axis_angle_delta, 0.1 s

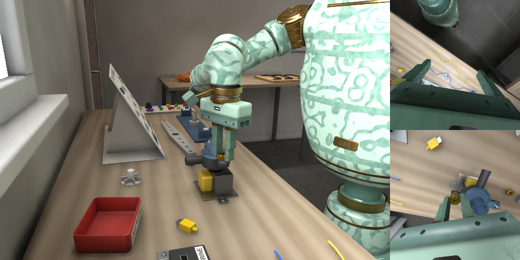R 431 -129 120, -1 0 -100, 9 -100 0, 24. L 319 249 286, -1 0 -100, -1 100 0, 110. Base. Camera 847 328 366, -56 -77 -30, -81 59 0

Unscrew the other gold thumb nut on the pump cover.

right position: 0.1 0.0 0.1; rotation: 0.02 -0.01 1.00 30.8; gripper: 0.0
left position: 0.1 0.0 0.0
base: 0.0 0.0 0.0
